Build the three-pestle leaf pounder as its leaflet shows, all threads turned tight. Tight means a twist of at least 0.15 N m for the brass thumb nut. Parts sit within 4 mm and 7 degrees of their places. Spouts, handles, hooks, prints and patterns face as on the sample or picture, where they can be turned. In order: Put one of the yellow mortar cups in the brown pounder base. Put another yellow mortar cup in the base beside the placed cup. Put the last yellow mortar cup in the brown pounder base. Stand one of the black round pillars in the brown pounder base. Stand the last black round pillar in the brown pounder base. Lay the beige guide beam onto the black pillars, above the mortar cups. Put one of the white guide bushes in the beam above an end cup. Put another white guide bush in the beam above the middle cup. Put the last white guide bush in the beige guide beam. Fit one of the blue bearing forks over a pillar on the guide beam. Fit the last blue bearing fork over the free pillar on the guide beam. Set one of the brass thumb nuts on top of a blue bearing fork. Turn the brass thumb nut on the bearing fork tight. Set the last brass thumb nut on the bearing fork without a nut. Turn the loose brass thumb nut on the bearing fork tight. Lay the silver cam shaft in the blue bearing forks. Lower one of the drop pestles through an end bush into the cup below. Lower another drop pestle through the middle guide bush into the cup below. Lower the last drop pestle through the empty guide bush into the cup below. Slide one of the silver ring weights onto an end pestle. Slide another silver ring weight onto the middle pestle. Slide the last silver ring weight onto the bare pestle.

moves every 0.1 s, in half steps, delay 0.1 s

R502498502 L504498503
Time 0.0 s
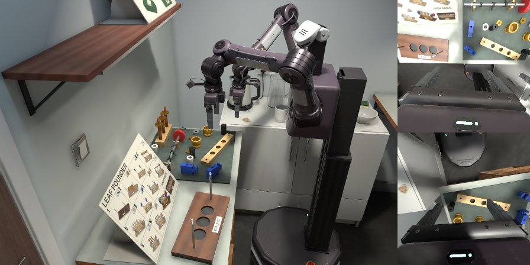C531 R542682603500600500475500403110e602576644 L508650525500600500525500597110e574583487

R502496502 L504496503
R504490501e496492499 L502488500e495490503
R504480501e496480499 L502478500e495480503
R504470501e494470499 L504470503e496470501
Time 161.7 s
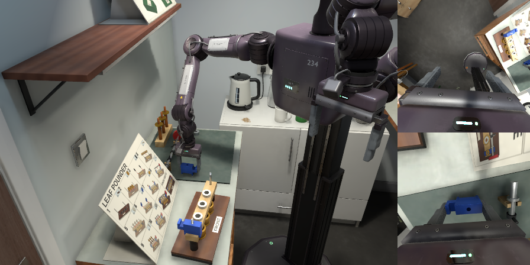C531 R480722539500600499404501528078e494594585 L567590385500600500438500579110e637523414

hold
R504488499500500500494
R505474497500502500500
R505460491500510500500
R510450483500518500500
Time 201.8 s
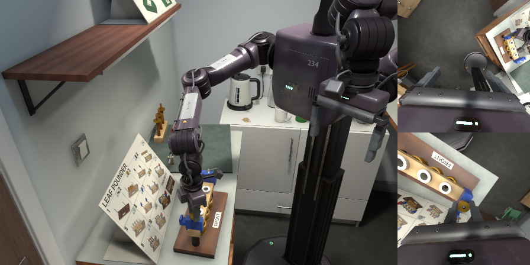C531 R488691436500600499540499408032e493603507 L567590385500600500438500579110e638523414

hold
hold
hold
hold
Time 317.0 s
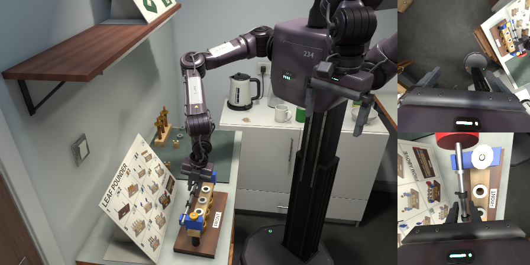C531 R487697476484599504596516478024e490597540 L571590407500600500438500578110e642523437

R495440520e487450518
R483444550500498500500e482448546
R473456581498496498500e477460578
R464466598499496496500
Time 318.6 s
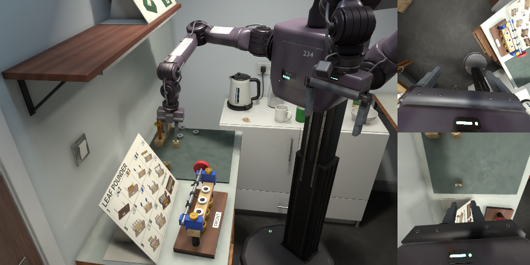C531 R460678546493600500599507492033e497583608 L571589408500600500438500578110e641523437

R464502598501494496500
R464502598501494496500
R466502598500494498500
R466502598500494498500
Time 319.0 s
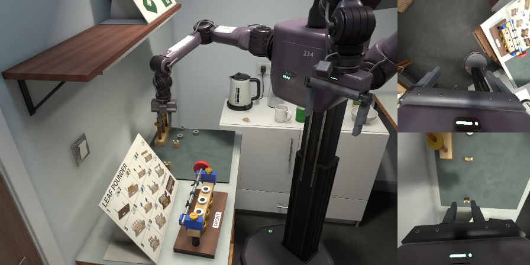C531 R452678568496600499600504496033e504585617 L571589408500600500438500578110e641523437

R466502598500494498500
R469504593503494496500
R472506585503494496500
R474504569
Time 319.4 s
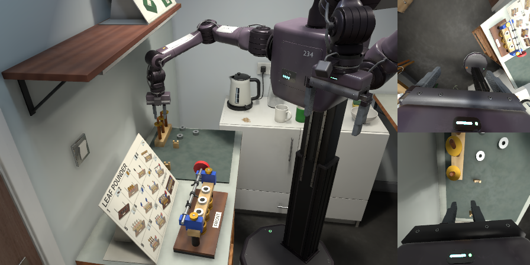C531 R444680590499600499600501501033e508585620 L571589408500600500438500578110e641523437

R480504556500498500500
R489508539
R495512525
R498510512
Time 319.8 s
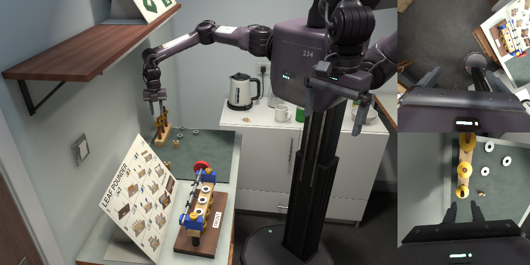C531 R439681603500600499600500503033e506586619 L570590408500600500438500578110e641523437

R501508506
hold
R504500499
hold
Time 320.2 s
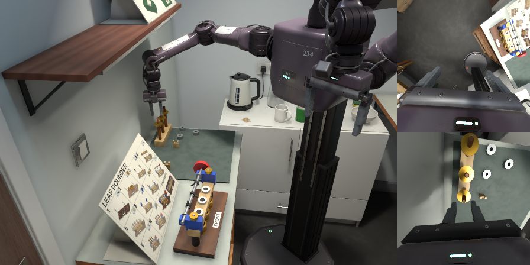C531 R438684605500600499600500503033e506586619 L571590408500600500438500578110e641523437

hold
hold
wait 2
R505498497
hold
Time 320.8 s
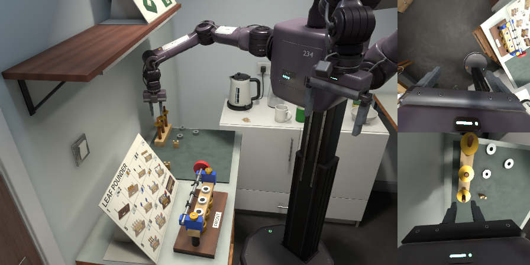C531 R438684604500600499600500503033e506586619 L571589408500600500438500578110e641523437

R504496499
hold
hold
R504508501
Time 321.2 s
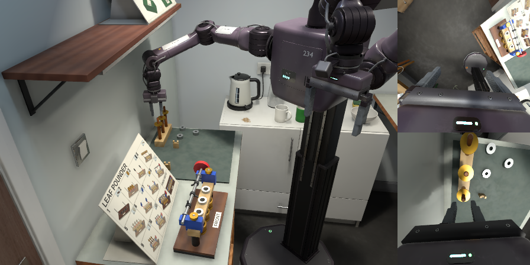C531 R438684604500600499600500503033e506586619 L571590408500600500438500578110e641523437

R504518503
R504530503
R502538502
R502536502502500500500
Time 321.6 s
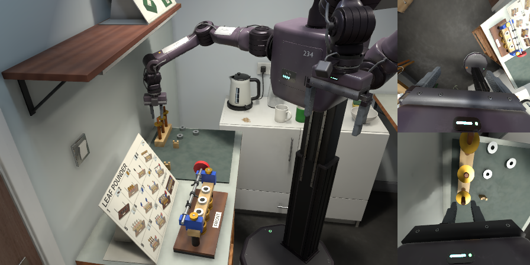C531 R438689604500600499600500503033e505587618 L571589408500600500438500578110e641523437

R502526500
R502516498e490498486
R504508499
R504502499
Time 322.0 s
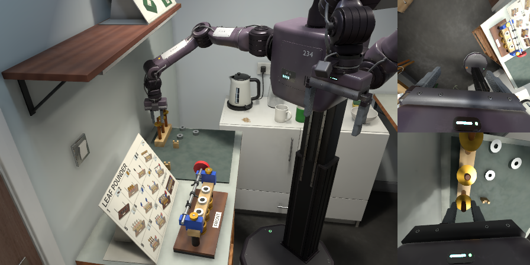C531 R438695605500600500600500503033e503587615 L570589408500600500438500578110e641522437

hold
hold
hold
R502496500500500500475
hold
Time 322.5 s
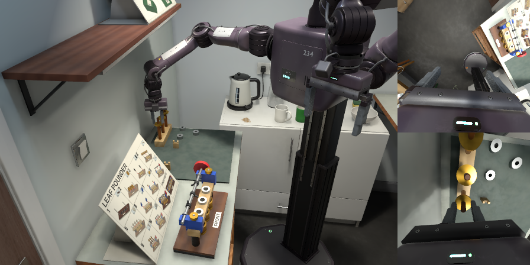C531 R438695605500600500600500503033e502587615 L571589408500600500438500578110e641522437

hold
hold
hold
hold
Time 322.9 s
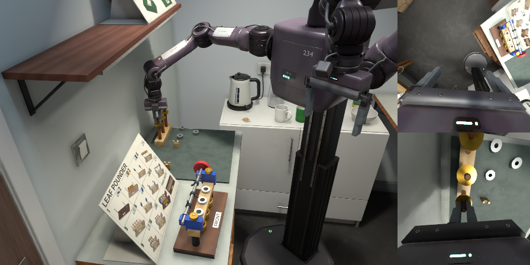C531 R438695605500600500600500503011e502587615 L571590408500600500438500578110e641522437

hold
R504498501500500500497
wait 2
R504488499
R504474499
R502456498
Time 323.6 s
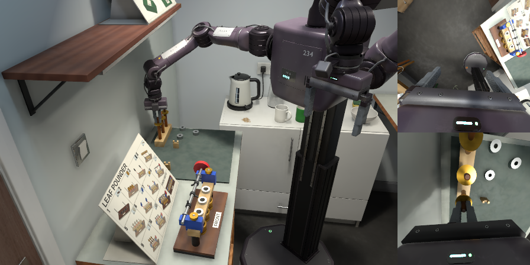C531 R438694605500600500600500503011e503587615 L570590408500600500438500578110e641522437

R505442497
R508426489
R512418473
R522436442500498500500
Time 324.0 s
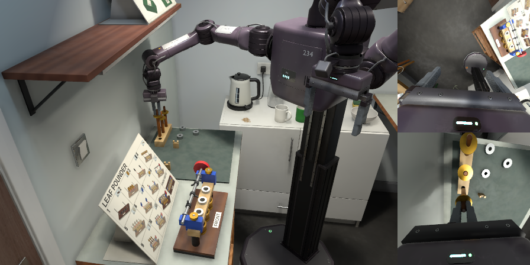C531 R439680603500600500600500503011e506585619 L571589408500600500438500578110e642522437

R534462414500496500500
R538480400500494500500
R536488396500494500500
R538492396500496500500
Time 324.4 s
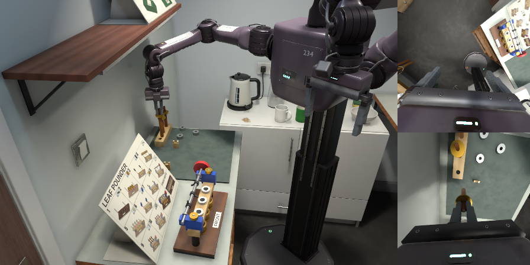C531 R445673584500600500600500506011e507585620 L571590408500600500438500578110e641522437

R538492398500496500500
R538482402498494500500
R535468404498494500500e471484462
R535462406500494500500
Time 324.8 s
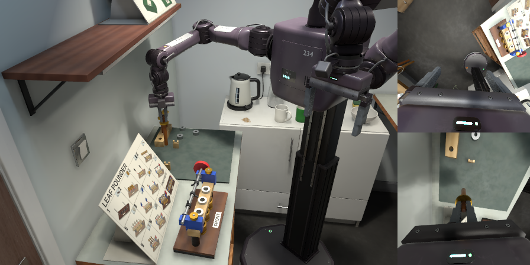C531 R453670562500600500599500510011e503584615 L570590408500600500438500578110e641522437

R535462404500494500500
R538472400e463474443
R538478400500496500500e463460430
R536480400500494500500e466456425
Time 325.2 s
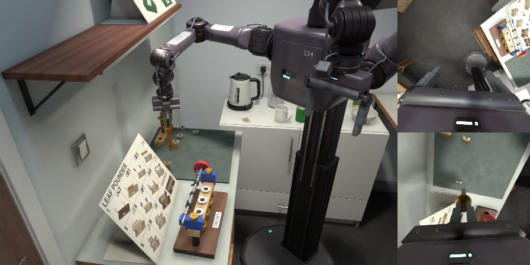C531 R460663540500600500599500514011e495579605 L571590408500600500438500578110e641522437

R538482400498494500500e470462421
R538482400498494500500e473470414
R538482400500494500500e478466406
R538484400500494500500e485468403
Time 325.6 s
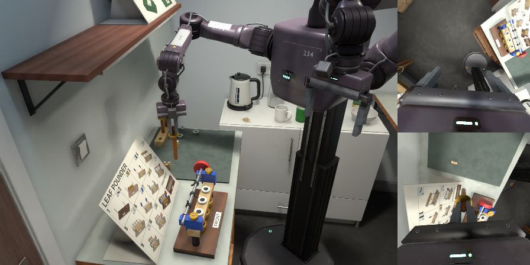C531 R468660518500600500598500518011e489571588 L571590408500600500438500578110e642522437

R538484400e491476404
R538486400498496500500
R536486400498494500500
R538486400500494500500e510486398
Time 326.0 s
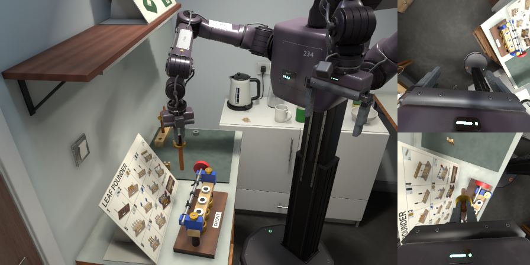C531 R476657496500600500598500522011e487565568 L571590407500600500438500578110e642522437

R538488400500494500500e521478394
R536490400498494500500e526488397
R536494402498494500500e530502401
R535500406e533512406
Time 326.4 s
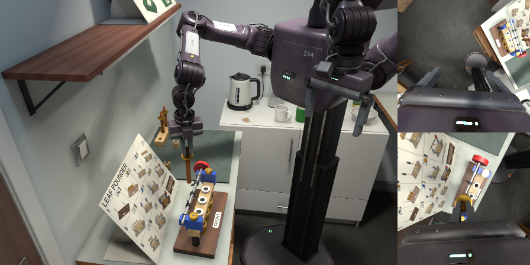C531 R483655473500600500597500526011e490562546 L571590407500600500438500578110e642522437

R532506414500496502500e539516408
R526512431e537520424
R519518448e532522440
R512522469498498500500
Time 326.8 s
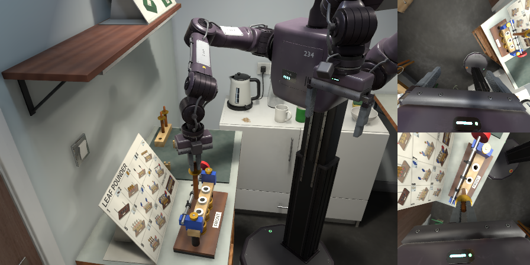C531 R490657454500600501596500528011e498565527 L571590407500600500438500578110e642523437

R506522487
R503516496
R502510500
R502504502
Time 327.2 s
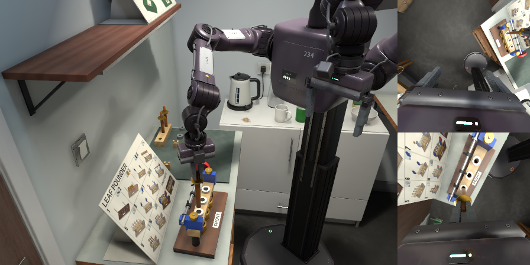C531 R491662450500600500596500529011e501569522 L571590407500600500438500578110e642523437

R502500502
hold
hold
hold
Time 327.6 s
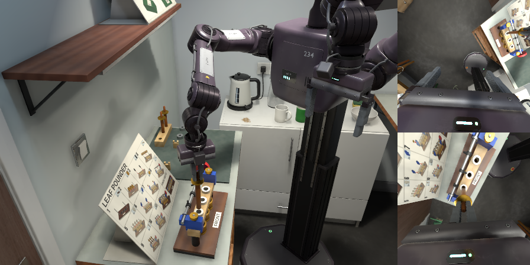C531 R491662450500600500596500529011e501569521 L571590407500600500438500578110e642523437

hold
R499498506
R497498510
hold
hold
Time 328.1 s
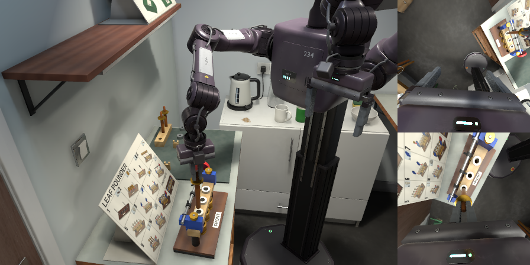C531 R491662451500600500596500529011e501569522 L571590407500600500438500578110e642523437

hold
hold
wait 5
R501508504
R503516505
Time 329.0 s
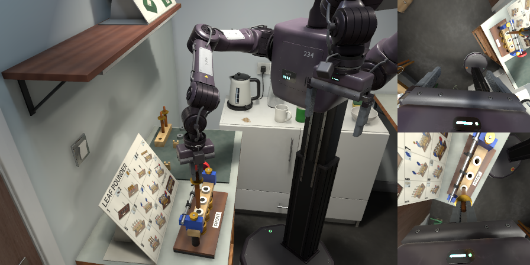C531 R491662451500600500596500529011e501569522 L571590407500600500438500578110e642523437

R501520504
R499518504
R501516504
R501512504
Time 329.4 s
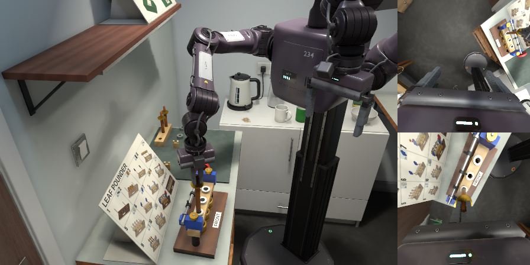C531 R491667451500600500596500529011e501572521 L571590407500600500438500578110e642523437

R501510504
R501508504
R501504504
hold
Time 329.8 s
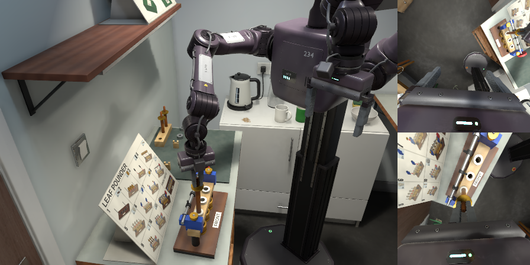C531 R491670451500600500596500529011e501573521 L571590407500600500438500578110e642523437

hold
R501508504
R501522504
R499544504
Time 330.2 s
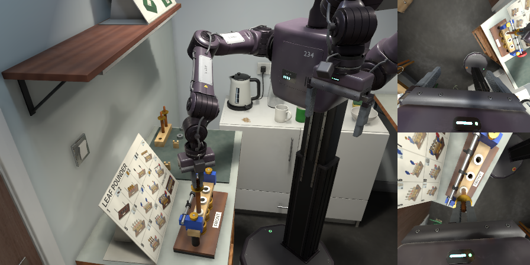C531 R491671451500600500596500529011e501574521 L571590407500600500438500578110e642523437

R499560504
R501562504
R501556504500500500500
R501542504e513524482
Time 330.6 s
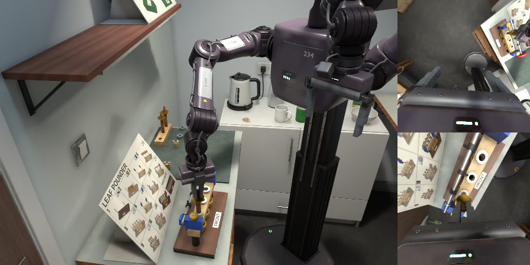C531 R491684451500600500596500529011e501581519 L571590407500600500438500578110e642523437

R501530504
R501518504
R501512506
hold
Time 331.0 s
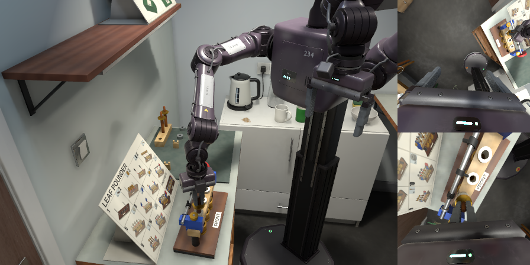C531 R491691451500600500596500529011e503585517 L571590407500600500438500578110e642522437

hold
R501500504500500500512
hold
R501500504
hold
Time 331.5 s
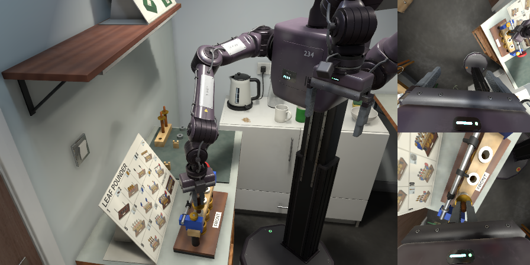C531 R491691451500600500596500529019e503586517 L571590407500600500438500578110e642522437

hold
hold
hold
R499486504500502500510
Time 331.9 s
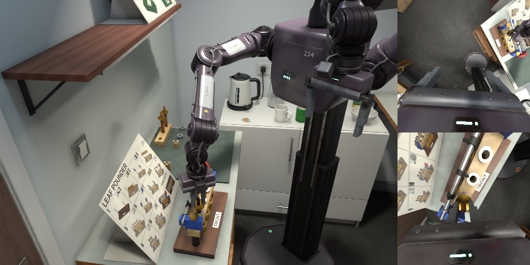C531 R491691451500600500596500529023e503586517 L571590407500600500438500578110e642522437

R499472504
R499450506
R498436516
R489448553500498500500
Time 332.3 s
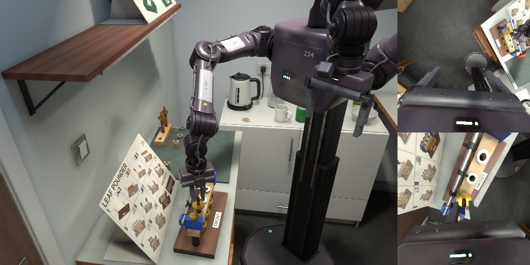C531 R491683451500600500596500529023e502582518 L571590407500600500438500578110e642522437

R478470590500496500500
R469486607e454474585
R469492609500496498500e462476588
R471494609500494498500e470480587
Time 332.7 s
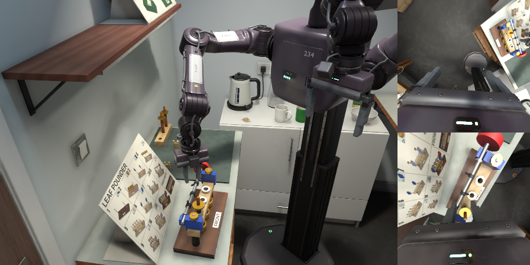C531 R485677470500600500595500531033e492574534 L571590407500600500438500578110e642522437

R472494605500494500500e476486590
R472494605500496500500e482490590
R472496605500496500500e488496591
R472496605500494500500e493508598
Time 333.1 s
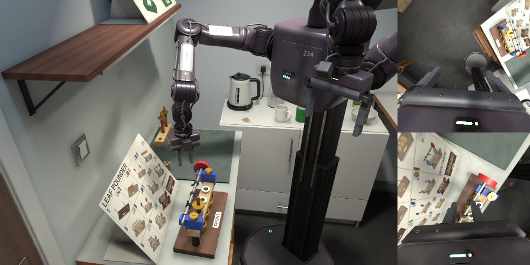C531 R478676493500600500594500534033e486570556 L571590407500600500438500578110e642522437

R471498609502494500500e499514595
R471498607502496500500e505520594
R472498605500496500500e513518595
R472498605500496500500e520514590
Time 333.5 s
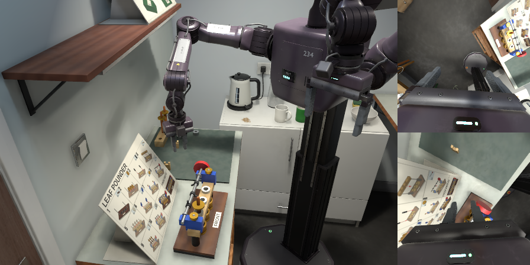C531 R472676516500600500592500538033e486573578 L571589408500600500438500578110e642523437

R472498605502496500500
R472500605502494500500
R472500603500494500500
R472500603500496500500
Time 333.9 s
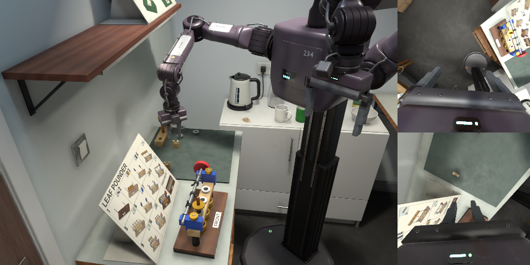C531 R465676539500600500591500542033e492576599 L571590408500600500438500578110e642523437

R472502605502496500500
R472502605500496500500
R472502603500496500500
R472502603502494502500
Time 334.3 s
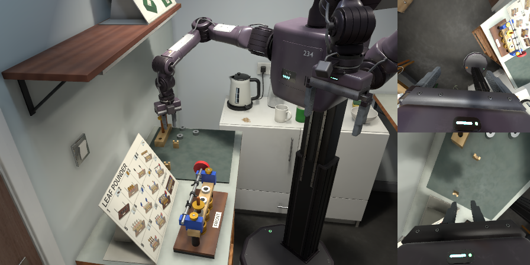C531 R458677562501600499590500544033e502581614 L571589408500600500438500578110e641523437

R472502603502494502500
R474502603500496500500
R474504603500496500500
R472506603502496500500
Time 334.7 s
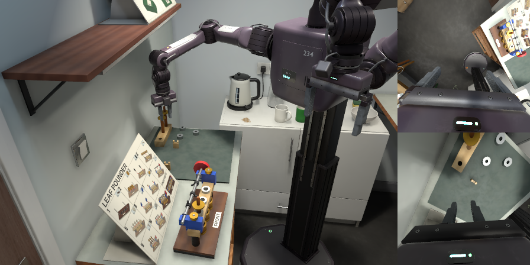C531 R451678586501600499588500548033e510586623 L571589408500600500438500578110e641523437

R472504601502494500500
R475504597
R476504590500496502500
R480504576
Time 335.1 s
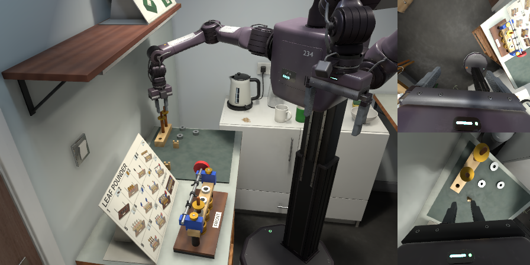C531 R445679608501600500586500551033e512587625 L571589408500600500438500578110e641523437

R485504563
R490508543
R495512525
R498512514
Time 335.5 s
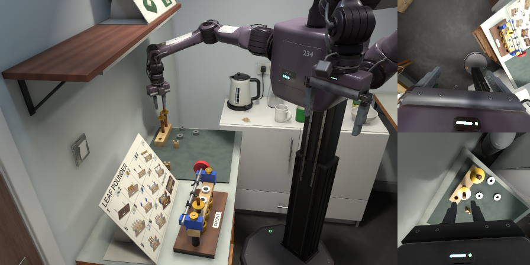C531 R441682620500600499586500552033e511586623 L571589408500600500438500578110e641523437

R501508506
R504504503
hold
R504498499500498500500
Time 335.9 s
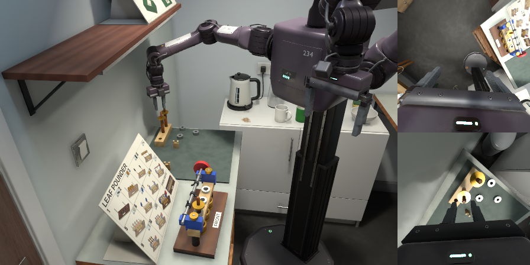C531 R440684622500600500586500552033e510586622 L571590408500600500438500578110e641523437

hold
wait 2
R504496501
R504498501
R504506499
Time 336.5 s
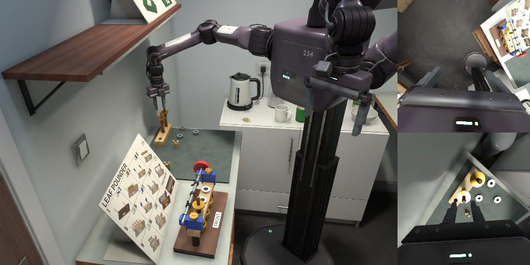C531 R441684622500600500585500553033e509586622 L571590408500600500438500578110e641523437

R506516497
R506530497502500502500
R504540499
R504534499
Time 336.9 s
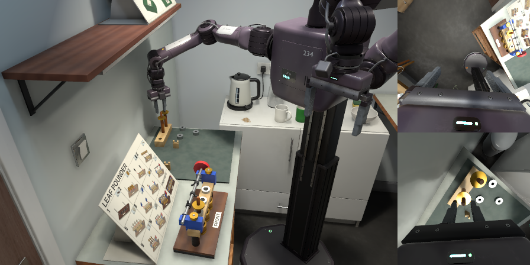C531 R441689621500600500585500552033e509586621 L571589408500600500438500578110e641523437

R504524499
R502516498
R504510501
hold
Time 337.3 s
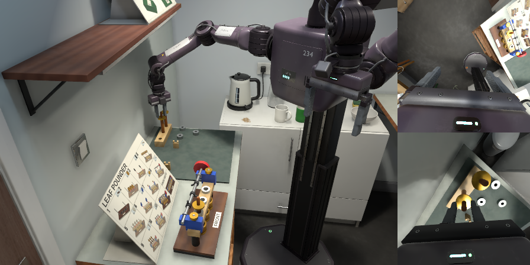C531 R441695621500600500585500552033e506587619 L570590408500600500438500578110e641523437

hold
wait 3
R505498497
R507496495
hold
